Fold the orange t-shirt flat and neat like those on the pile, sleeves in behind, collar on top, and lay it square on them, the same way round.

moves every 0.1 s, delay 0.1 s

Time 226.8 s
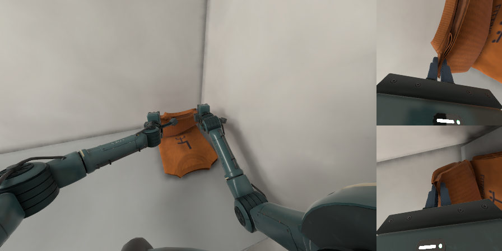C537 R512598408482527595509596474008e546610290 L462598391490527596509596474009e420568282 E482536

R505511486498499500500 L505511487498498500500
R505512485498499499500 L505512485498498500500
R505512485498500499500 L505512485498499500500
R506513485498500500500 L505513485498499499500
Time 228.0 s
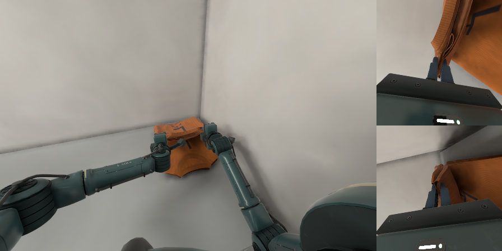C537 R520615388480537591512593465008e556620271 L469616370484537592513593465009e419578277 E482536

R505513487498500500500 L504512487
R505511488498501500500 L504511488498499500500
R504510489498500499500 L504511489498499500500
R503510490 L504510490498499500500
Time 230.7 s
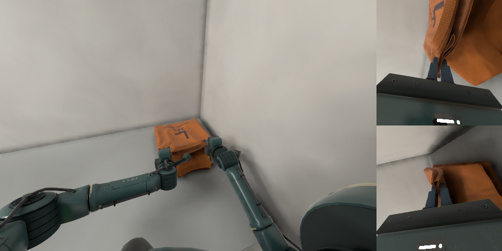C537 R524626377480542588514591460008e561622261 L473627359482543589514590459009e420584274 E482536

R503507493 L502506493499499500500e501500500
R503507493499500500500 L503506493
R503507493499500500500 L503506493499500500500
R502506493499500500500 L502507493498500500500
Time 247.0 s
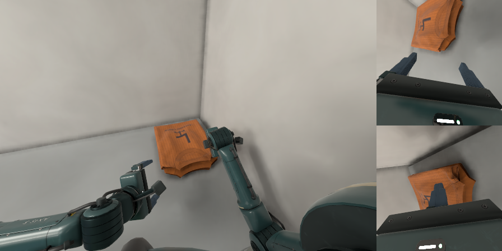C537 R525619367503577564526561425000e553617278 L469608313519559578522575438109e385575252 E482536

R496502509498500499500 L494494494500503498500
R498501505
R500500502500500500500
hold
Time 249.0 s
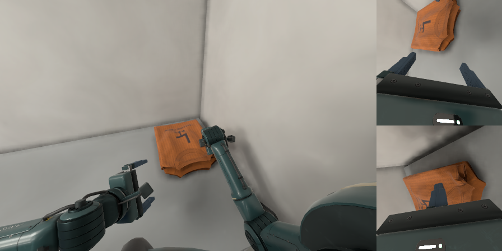C537 R523626373504578562526559424000e551617280 L467606311523559577521575437110e382574248 E482536

R499513501
R500513500
R502515496
R503514492
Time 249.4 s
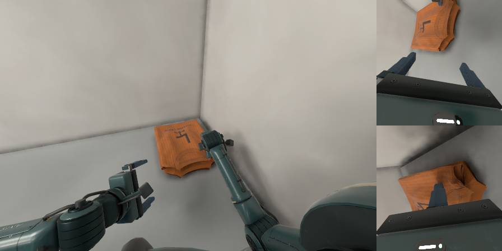C537 R523633373504578562526559424000e551618277 L467606311523559577521575437110e382574248 E482536

R504510488
R505505486499500500500e508504489
R506504483e509504489
R507504481498500499500
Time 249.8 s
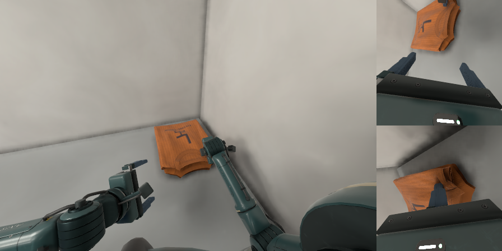C537 R525635367504578562526559424000e554620271 L467606311523559577521575437110e382574248 E482536

R507503480
R507503480497501499500
R507504481
R506503482
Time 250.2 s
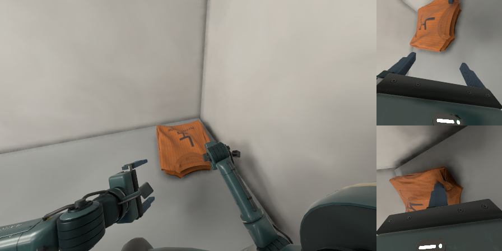C537 R527635361505579561526558423000e556621267 L467606311523559577521575437110e382574249 E482536

R505499483498500499500
R503495485
R501490488
R499487491
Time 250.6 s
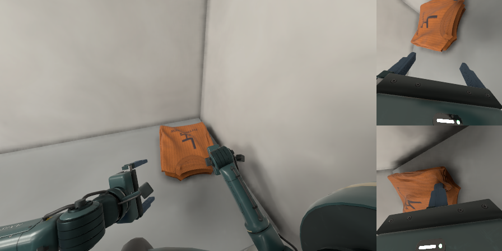C537 R529634354506580560527556422000e558622262 L467606311523559577521575437110e382574248 E482536

R498486494e501499504
R498487496
R498488497
R497488497
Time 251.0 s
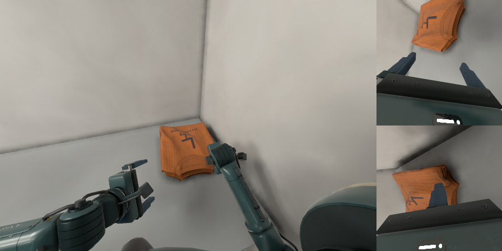C537 R528627351506580559527556422000e557622263 L467606311523559577521575437110e382574248 E482536

R497489497
R497490497
R497491498
R497492499
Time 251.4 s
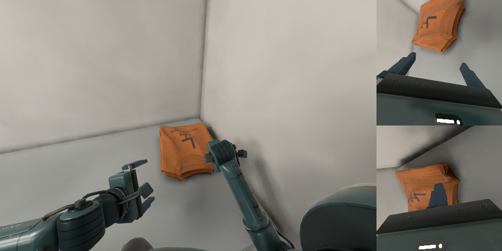C537 R527623350506580559527556422000e556622264 L467606311523559577521575437110e382574248 E482536

R498495500
hold
hold
hold
R497496503500499501500
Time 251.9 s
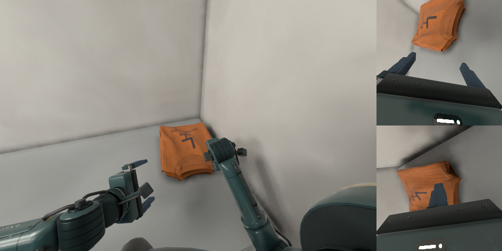C537 R527622350506580559527556422000e555621266 L467606311523559577521575437110e382574248 E482536

R494491507
R491487509500498501500
R488486510500497502500
R487485512500497502500
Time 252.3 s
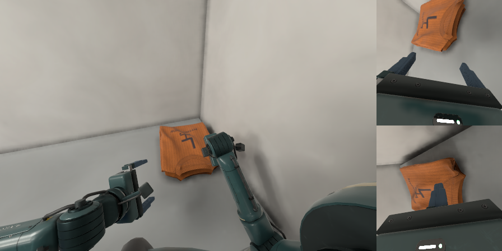C537 R523617353502580559528557422000e552620271 L467606311523559577521575437110e382574248 E482536

R486483513500498502500
R484483515500497502500
R482485516500497502500e490490522
R481487518500497502500
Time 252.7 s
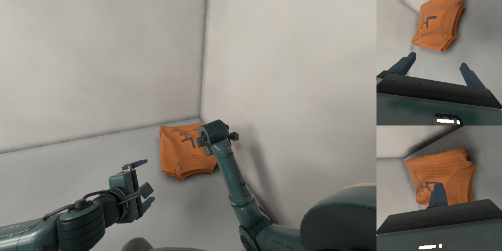C537 R516610360498581559529557423000e546616280 L467606311523559577521575437110e382574248 E482536

R481489519500496502500
R479491520500496503500
R478492521500496503500
R477492522501496503500
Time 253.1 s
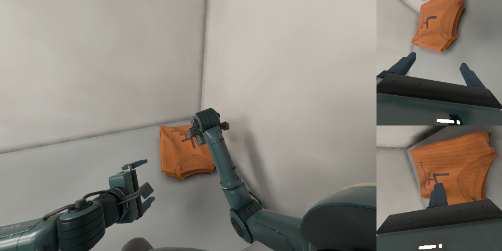C537 R507606368491581558532558425000e540611288 L467606311523559577521575437110e382574248 E482536

R476492523501496503500
R476492523500496503500
R476493523500496503500
R476494524501496502500
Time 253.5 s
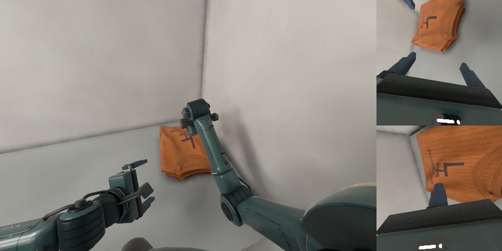C537 R496603378485580558533559427000e534604295 L467606311523559577521575437110e382574248 E482536

R476494524501496502500
R476494523500496503500
R478495523500496503500
R478497522500496503500
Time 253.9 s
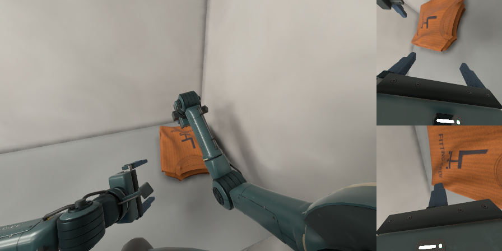C537 R487601388479579557535560429000e529598300 L467606311523559577521575437110e382574248 E482536

R478497521500497502500
R479497521501497502500
R481498520501497502500
R483499518500497502500
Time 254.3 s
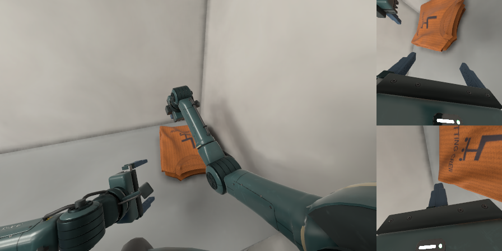C537 R477599398473579556537562431000e524587307 L467606311523559577521575437110e382574248 E482536

R484499516500498502500
R486499514501498502500
R489500511
R494500506
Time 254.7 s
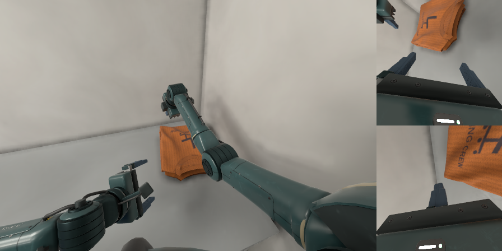C537 R471599404470578555538563432000e521579311 L467606311523559577521575437110e382574248 E482536

hold
hold
hold
R500505500e503504502 L500505500e499502501
R500512500e503511502 L500512500e499510501
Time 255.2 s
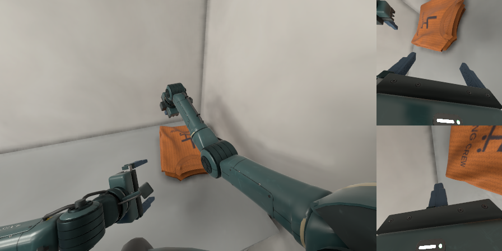C537 R470599404470578556537563432000e521579311 L467606311523559578521575437110e382574249 E482536

R500520500e501518501 L500520500e500518500
R500525500e500522499 L500525500e500523498
R500523500e500521500 L500523500e500521499
R500520500e500519500 L500520500e500519500
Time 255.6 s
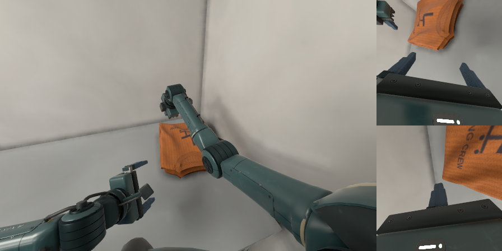C537 R470601404470578555537563432000e521579311 L467607311523559577521575437110e382574248 E482536

R500518500e500518500 L500518500e500518500
R501517500e500518500 L500518500e500518500
R500517500e500518501 L500517500e499518500
R500513500e499516502 L500513500e499516501
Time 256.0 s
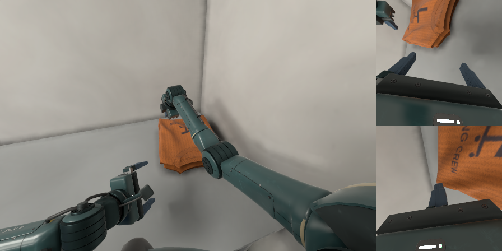C537 R470601404470578556537563432000e522579311 L467608311523559577521575437110e382574248 E482536

R500506500e499510502 L500506500e499509502
Re499503501
R500500500
hold
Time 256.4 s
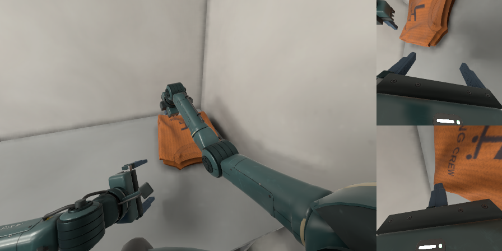C537 R470599404470578556537563432000e521578311 L467606311523559577521575437110e382573249 E482536

hold
R499504500
R498508499
R497511499
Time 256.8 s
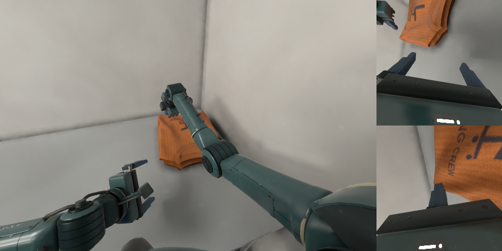C537 R470600404470578556537563432000e521579311 L467606311523559577521575437110e382573249 E482536

R496512499
R496512499
R496514499
R496515500
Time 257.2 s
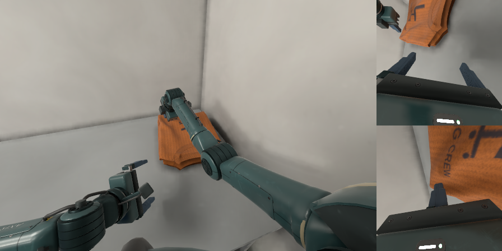C537 R468605404470578556537563432000e521580310 L467606311523559577521575437110e382573249 E482536

R496516500
R497516500
R498516500
R498514500
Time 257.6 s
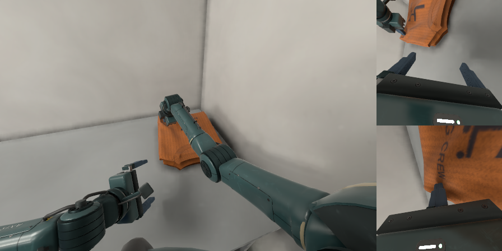C537 R467611404470578556537563432000e520581309 L467606311523559577521575437110e382573249 E482536

R497511500
R496507500
R495505500
R495506501
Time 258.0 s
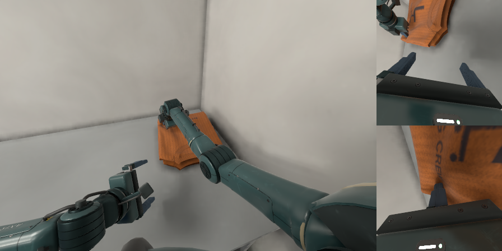C537 R466616404470577556537564432000e519581309 L467606311523559578521575437110e382573249 E482536

R494506501
R494505500
R494505500
R494505500
